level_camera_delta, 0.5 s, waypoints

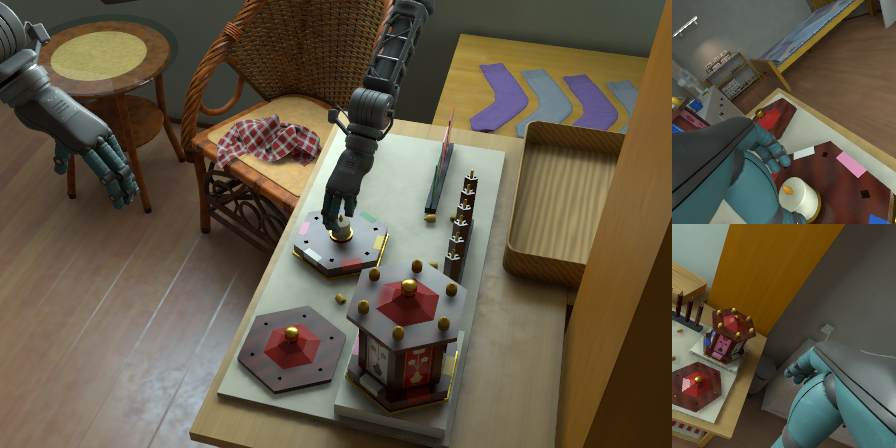R -330 678 820, 0 100 -1, 90 0 -43, 96, tips 15 -12 123, 21 106 124, 4 106 125, -13 107 122. L 2 1068 1171, -1 100 -7, 42 7 90, 55, tips 15 -12 125, 24 -81 126, 6 -82 126, -10 -40 65. Base. Camera 1165, 0 68 73, 100 1 0

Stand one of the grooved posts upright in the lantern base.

R500500500500500500500t500500500 L501482500500500500497t500497500i500503500m500503500r500500500 B500500500
